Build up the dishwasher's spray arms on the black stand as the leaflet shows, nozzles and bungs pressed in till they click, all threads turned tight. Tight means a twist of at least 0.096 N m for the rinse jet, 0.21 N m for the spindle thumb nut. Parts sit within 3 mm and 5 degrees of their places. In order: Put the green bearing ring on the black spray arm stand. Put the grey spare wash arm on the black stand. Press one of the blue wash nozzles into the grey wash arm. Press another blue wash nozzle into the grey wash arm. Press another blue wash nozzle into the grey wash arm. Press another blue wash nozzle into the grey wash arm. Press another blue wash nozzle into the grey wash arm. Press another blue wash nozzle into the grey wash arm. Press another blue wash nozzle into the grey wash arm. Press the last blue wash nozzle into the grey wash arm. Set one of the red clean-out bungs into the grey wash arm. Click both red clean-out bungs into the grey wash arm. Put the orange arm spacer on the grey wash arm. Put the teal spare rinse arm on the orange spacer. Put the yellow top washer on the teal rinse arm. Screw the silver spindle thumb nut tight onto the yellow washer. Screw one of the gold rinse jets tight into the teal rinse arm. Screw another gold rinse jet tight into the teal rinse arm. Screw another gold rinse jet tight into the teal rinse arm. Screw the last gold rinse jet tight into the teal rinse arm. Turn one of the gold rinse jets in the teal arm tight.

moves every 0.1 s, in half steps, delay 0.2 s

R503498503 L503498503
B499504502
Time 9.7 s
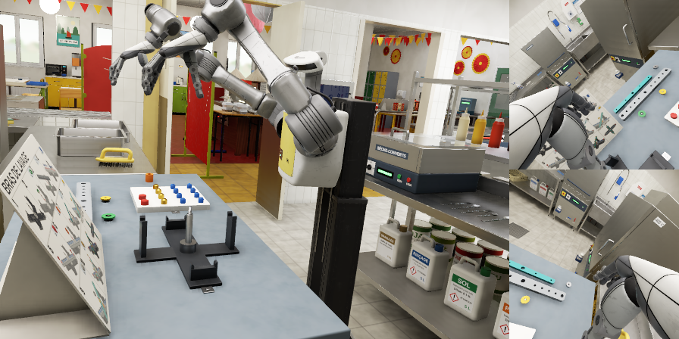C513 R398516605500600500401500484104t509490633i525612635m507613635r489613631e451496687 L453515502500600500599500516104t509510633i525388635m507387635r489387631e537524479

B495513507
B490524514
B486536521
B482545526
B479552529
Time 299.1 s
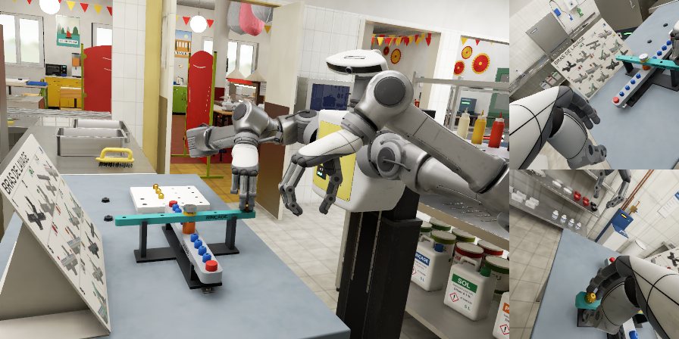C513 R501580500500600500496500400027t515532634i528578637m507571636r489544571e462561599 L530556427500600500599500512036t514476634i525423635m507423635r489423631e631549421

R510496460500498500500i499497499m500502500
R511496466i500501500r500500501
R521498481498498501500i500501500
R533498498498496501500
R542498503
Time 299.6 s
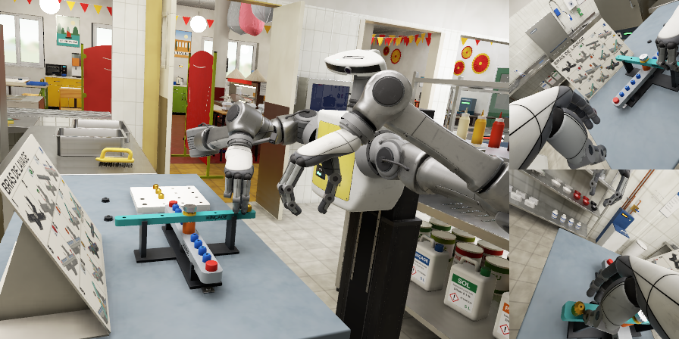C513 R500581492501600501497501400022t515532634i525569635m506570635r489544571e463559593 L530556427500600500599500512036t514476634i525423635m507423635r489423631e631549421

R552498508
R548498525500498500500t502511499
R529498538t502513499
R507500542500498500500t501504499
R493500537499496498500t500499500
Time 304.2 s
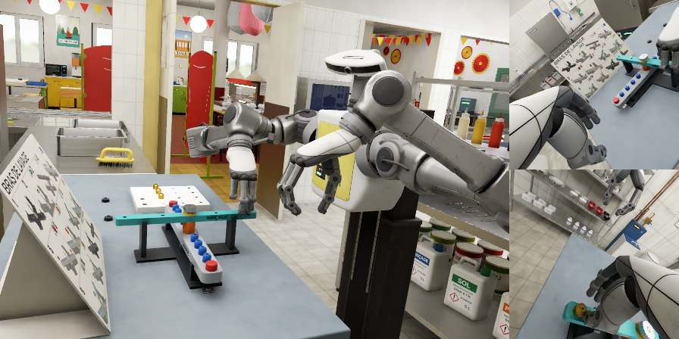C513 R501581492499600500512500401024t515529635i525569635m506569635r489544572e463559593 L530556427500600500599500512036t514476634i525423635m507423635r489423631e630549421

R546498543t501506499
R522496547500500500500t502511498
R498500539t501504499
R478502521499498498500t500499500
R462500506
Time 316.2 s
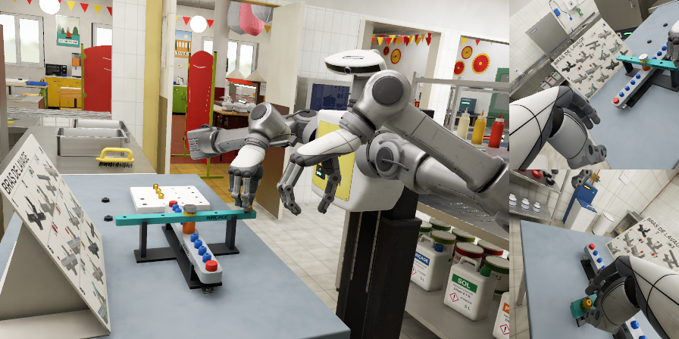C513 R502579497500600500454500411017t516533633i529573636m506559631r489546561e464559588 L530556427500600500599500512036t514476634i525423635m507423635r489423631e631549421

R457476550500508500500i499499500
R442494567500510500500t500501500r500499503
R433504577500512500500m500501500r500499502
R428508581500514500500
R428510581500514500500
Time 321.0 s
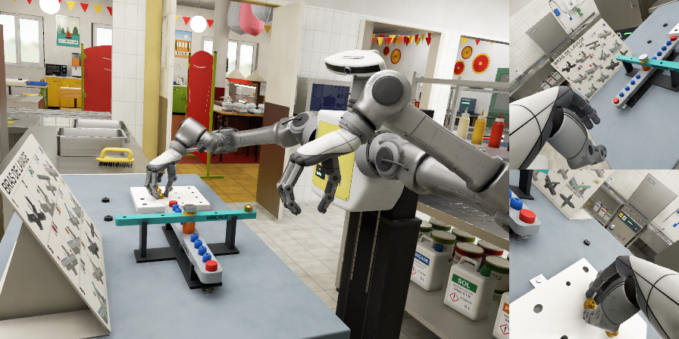C513 R433602573500600500420500440015t516533634i526565636m507563636r489543571e477571672 L530556427500600500599500512036t514476634i525423635m507423635r489423631e631550421

Rt501511497i498496498m500495498r500500499
Rt502518495i498494497m499492497r500500497
Rt502520494i498492497m499492496
R501500502t502519494i499491497r500500497
R501492502t502518494r500500497
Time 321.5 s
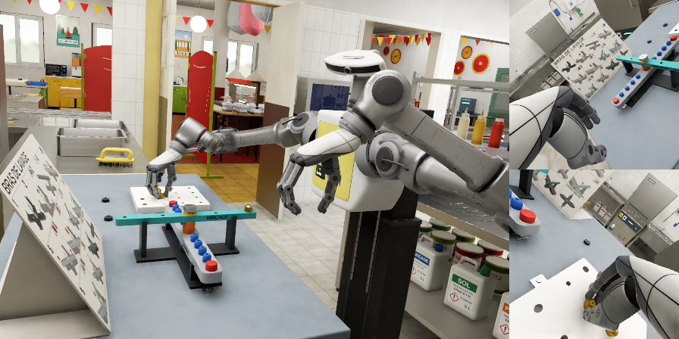C513 R433602573500600500420500440011t516535634i525563636m507561635r489543570e476571672 L530556427500600500599500512036t514476634i525423635m507423635r489423631e631550421

R501478502t501518494r500500497
R503460497t501517494m500492497r500500497
R508446493t501517495r500501497
R519442476500494500500t501517495r500501497
R529448453500484500500t501517494
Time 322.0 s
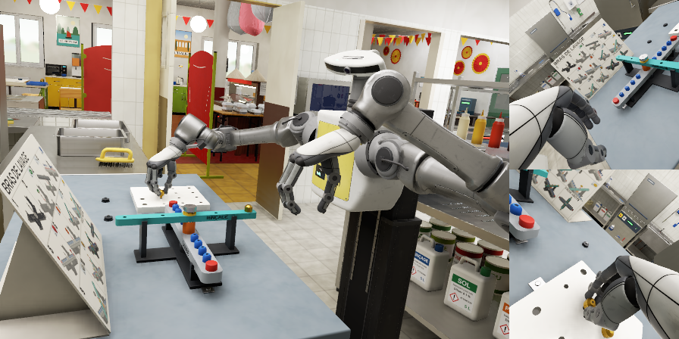C513 R433598572500600500420500440010t516536634i526563636m507561635r489543565e475568672 L530556427500600500599500512036t514476634i525423635m507423635r489423631e631550421

R539456434500476500500t501517494r500501498
R548462424500472500500t501517494
R553464418500470500500t501517494r500501499
R553464418499468498500t501517494r500502499
R553466418499468498500t501517495i497490497
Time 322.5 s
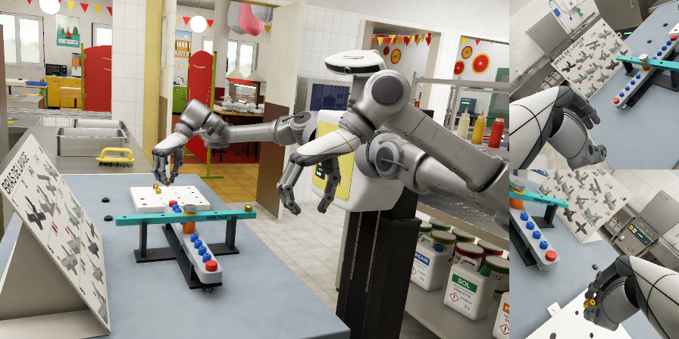C513 R441585558500600500431500427010t516536634i527563636m507561636r489545561e468563661 L530556427500600500599499512036t514476634i525423635m507423635r489423631e631550421

R552470416498468501500t501517495
R552472416498468501500t501517494
R554474416497468499500t501518494
R552476416497468499500t501518494
R552478416497468499500t501517494
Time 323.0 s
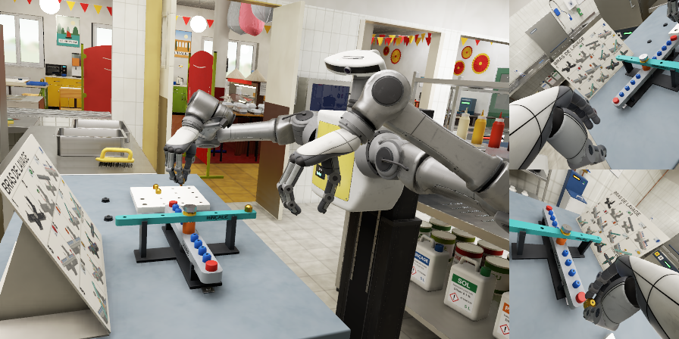C513 R456577534500600501456501410010t516536634i526563636m507561635r489547560e460560639 L530556427500600500599499512036t514476634i525423635m507423635r489423631e631550421

R554480416498468501500t501517494
R556482415498466501500t501517494
R554484416498466501500t501517494
R554488416497468499500t501517494
R550492423497472499500t500517494
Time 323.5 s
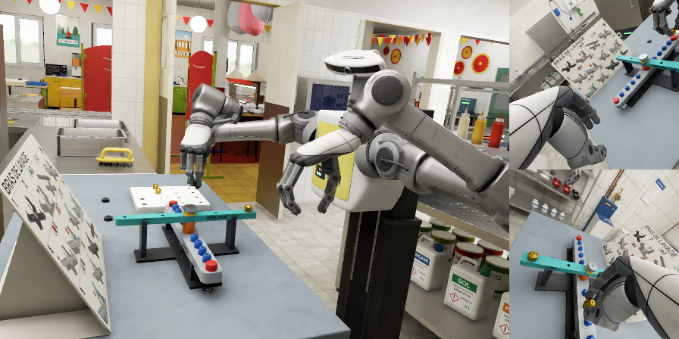C513 R470572510500600501487501401010t516536634i526563636m507561635r489547560e458555615 L530556427500600500599499512036t514476634i525423635m507423635r489423631e631549421

R542500435498476501500t500517494
R530514455498482501500t500517495
R518530474t500517495
R507536491t500517495
R502530499t500517494
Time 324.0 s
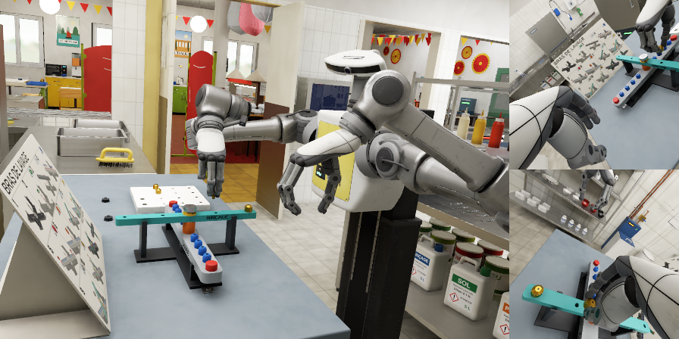C513 R482572490500600501512501401010t516536634i526563636m507561635r489547560e461553595 L530556427500600500599500512036t514476634i525423635m507423635r489423631e631549421

R503518501t500517494
Rt500517494
Rt500517494
R501498504t500517494
Rt500517494
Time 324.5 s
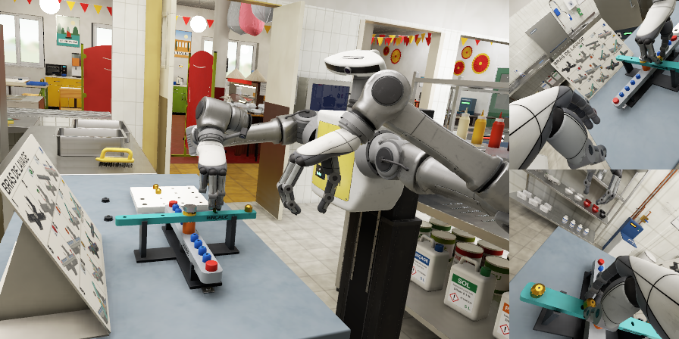C513 R483578488500600500512500401010t516535634i526563636m507561635r489547560e462558594 L530556427500600500599500512036t514476634i525423635m507423635r489423631e631549421

Rt500517494
Rt500517495
R504496505t500517495
R507496506t500517495
R504496505t499517494
Rt499517494
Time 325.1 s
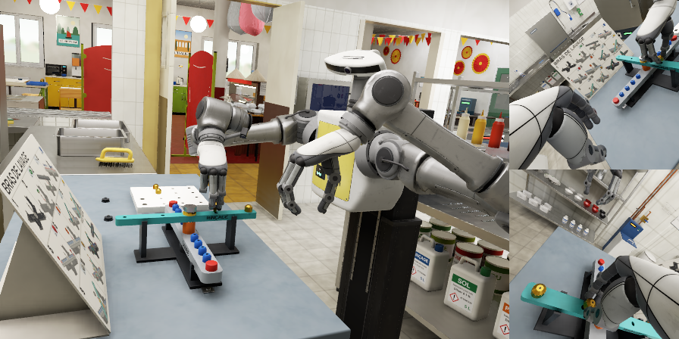C513 R484578488500600500512500401010t516535634i526563636m507561635r489547560e462558594 L530556427500600500599500512036t514476634i525423635m507423635r489423631e631549421

Rt499517494
Rt499517495
R503498503t499517495
R506502504t499517495
R506506504t499517494
R503508503t499517494
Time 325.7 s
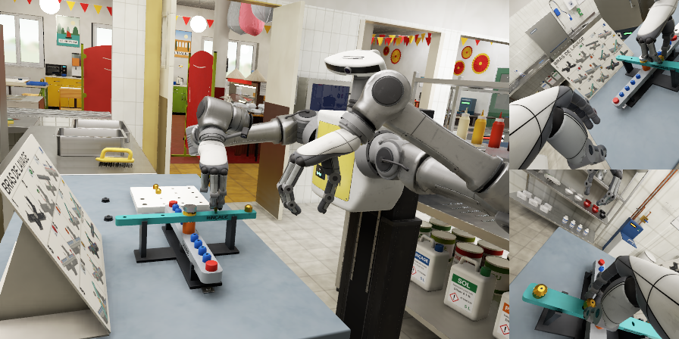C513 R484578488500600500512500401010t516535634i526563636m507561635r489547560e462558594 L530556427500600500599500512036t514476634i525423635m507423635r489423631e631549421

R503508501t499517494
R503508501t499517495m499493497
R503506503500506500500t499517495
R503504503500520500500t499517495
R503502503500530500500t499518494
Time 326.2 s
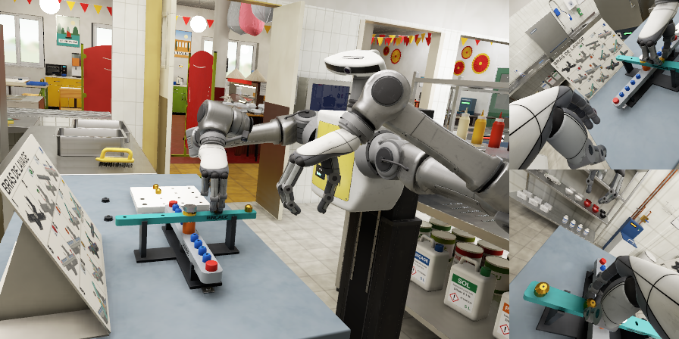C513 R484580488500600500512500401010t516535634i525562636m506561635r489547560e462559594 L530556427500600500599500512036t514476634i525423635m507423635r489423631e631549421

R503502503500534500500t499518494
R503502501500534500500t499518494
R503502501500534500500t498518494
R503502503500536500500t498518494
R503502503500536500500t498518494
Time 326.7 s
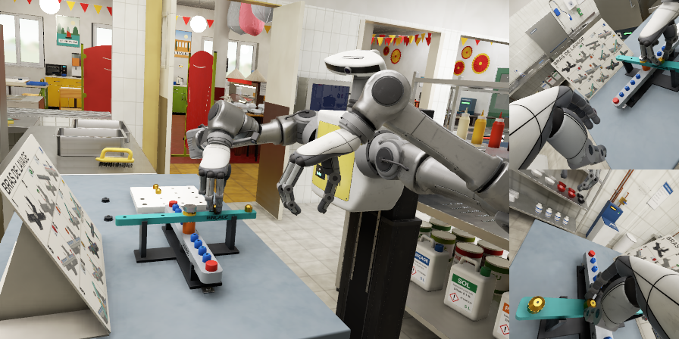C513 R484580488500600500483500401010t516535634i525562636m506560635r489547560e463560594 L530556427500600500599500512036t514476634i525423635m507423635r489423631e631549421

R503502501500528500500t498518494
Rt498518494
Rt498518494m500494497
Rt498518494
Rt498518494
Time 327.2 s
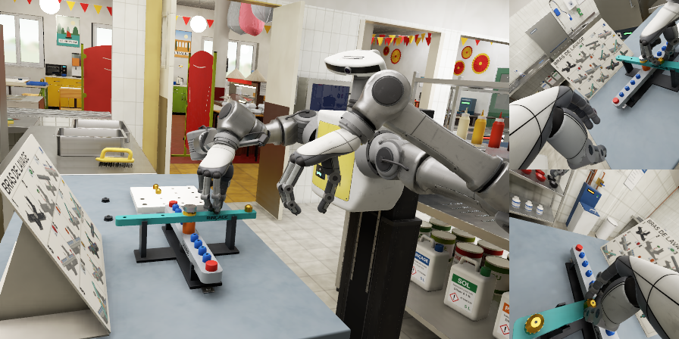C513 R484580488500600499461499408010t516535634i525562636m506560635r489547560e464561591 L530556427500600500599500512036t514476634i525423635m507423635r489423631e631549421

R501498502t497518494
Rt497518494
Rt497518494
Rt497518495
Rt497518494
Rt497518494
Rt497518494m500495498
Rt497518494
Rt497514496i499493497m500496498
R503500503t499505499i500498499m500498499
R503504503500502500500t500499500i500501500m500500499
Rm500501500
R507502502t500499500i499501500
R526500496m500501500
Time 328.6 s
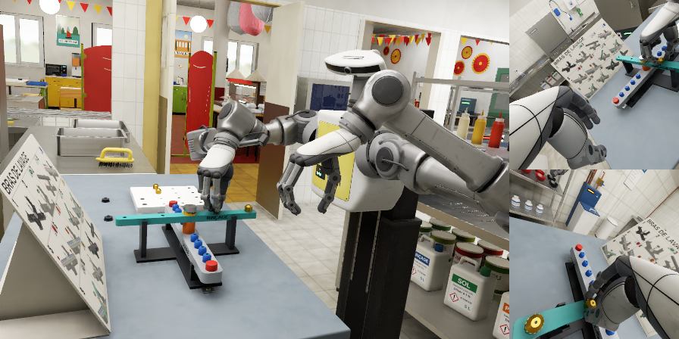C513 R484580488500600500461500408012t516534635i526563636m506561635r489547560e464561591 L530556427500600500599500512036t514476634i525423635m507423635r489423631e631549421

R545498496t500497500i500503500m500503500
R541496508t499496500i500507500m500505499r500498503
R521496522500498500500t500498500i500506500m500505499r500497507
R485498529t500501500i500503500m500504500r500497507
R457498529500498500500m501501500r500499506
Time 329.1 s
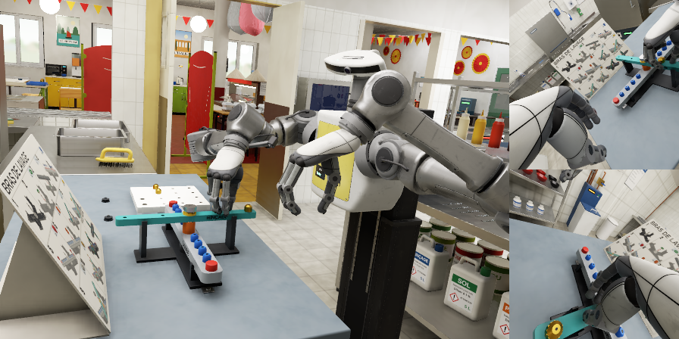C513 R491581488500600500461500408020t515530635i525567636m506567635r489546561e465561588 L530556427500600500599500512036t514476634i525423635m507423635r489423631e631549421

R443500526502498499500m500497500r500500504
R437502526502500499500m498490498r500500503
R458502503501500502500m498488497
R482502475i498490498m499496499
R495496459500498500500m500501500
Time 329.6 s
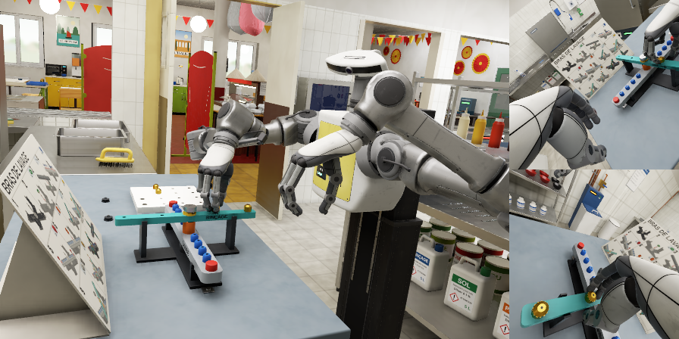C513 R482580493500600500464500407028t515531635i528578637m507572636r489544570e462562596 L530556426500600500599500512036t514476634i525423635m507423635r489423631e631549421

R499496462i500499500
R509500473500498500500i500501500m500508502
R527500486m500502501
R543498488498496501500
R553498488t501507498
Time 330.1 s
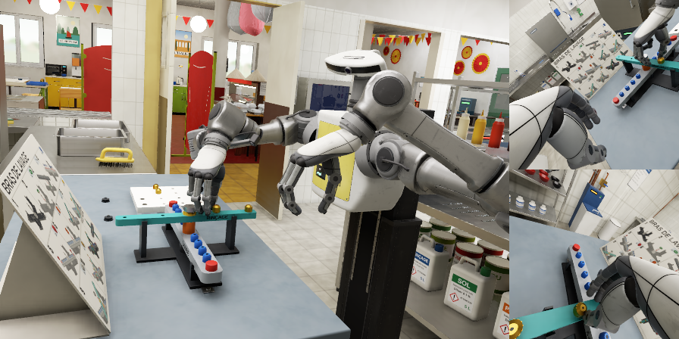C513 R480581485500600501465501406025t515528635i525569635m507570635r489544571e464560590 L530556427500600500599500512036t514476634i525423635m507423635r489423631e630549421

R553498506t502514498
R538498528500498500500t503515497
R522500541t501503499
R506498538499498498500t500498500
R482498530t499497501
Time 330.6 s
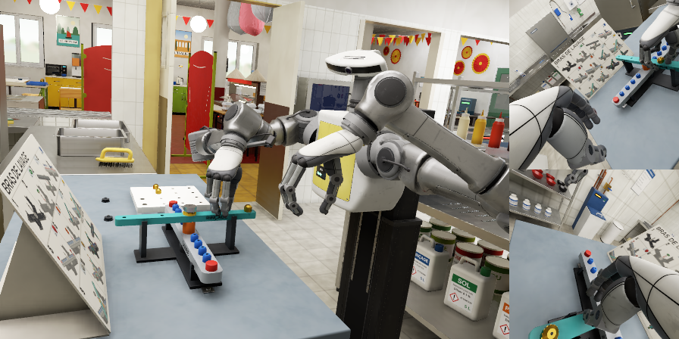C513 R491581486500600500468500405020t516534634i525570635m507570636r489544571e465561587 L531556426500600501599500512036t514476634i525423635m507423635r489423631e631550421

R459498522500498500500
R441500520501498502500m499497499
R435502520m498490497
R460502500502500499500m498489496
R486500473i498491498m499497499
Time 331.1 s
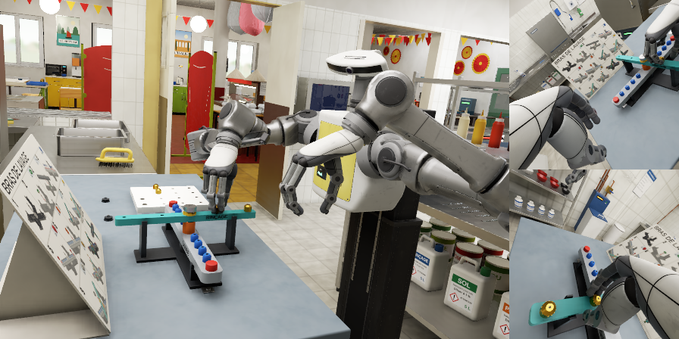C513 R485580492500600499471499404027t515532634i526572636m508578638r489544571e463562595 L531556426500600500599500512036t514476634i525423635m507423635r489423631e631549421

R500496460501498502500m500501500
R501496463i500499500m500505502
R512498476498498501500
R530498489
R544498492497496499500
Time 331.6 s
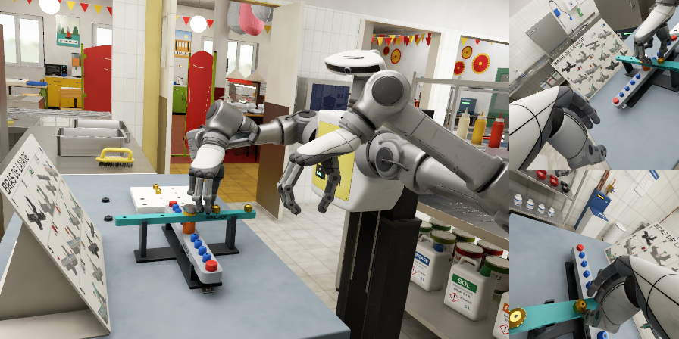C513 R479581486500600501472501404021t515531634i526569635m507569635r489544571e464560591 L530556427500600500599500512036t514476634i525423635m507423635r489423631e630550421

R555500492t501506499
R552500508500498500500t502513498
R537498529t503514498
R518498542500498500500t501503500
R502498540t500499500
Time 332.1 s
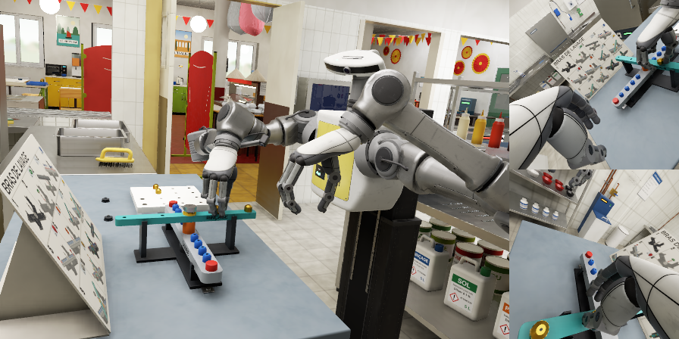C513 R489581485500600500475500403023t515530634i526569635m506570635r489544571e465561587 L530556427500600500599500512036t514476634i525423635m507423635r489423631e631550421

R481498529499498498500t500497500e491496527
R460498517500496500500t500498500
R442500516m499496499
R435502516502500499500m498490497
R458502497i499498500m499489497
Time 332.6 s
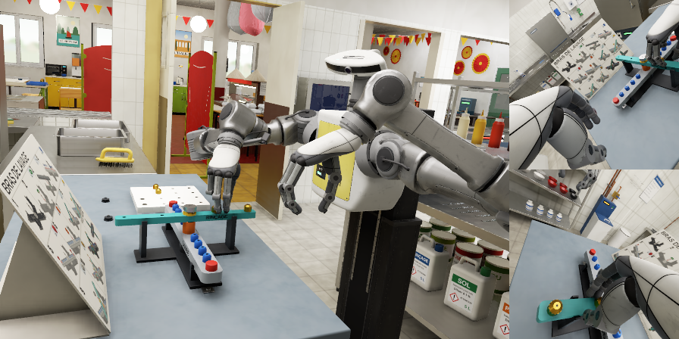C513 R488580492500600499478499403026t516532634i526569635m508578637r489544571e463562595 L530556427500600500599500512036t514476634i525423635m507423635r489423631e631549421

R488500473500500500500i497491498m500497499
R502496461m500501500
R504496464501498502500i500499500
R518498478498496501500i501501501m500502501
R533498490498496501500
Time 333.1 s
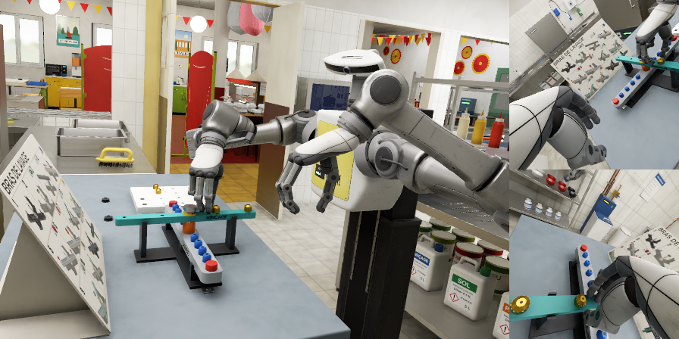C513 R479581488500600500478500402021t515531634i525569635m506568635r489544571e463560593 L529556427500600500599500512036t514476634i525423635m507423635r489423631e630549421

R543498495
R556500496t501506500
R552500513498498501500t502513499
R534498532t502514499
R516498543499498498500t501503499
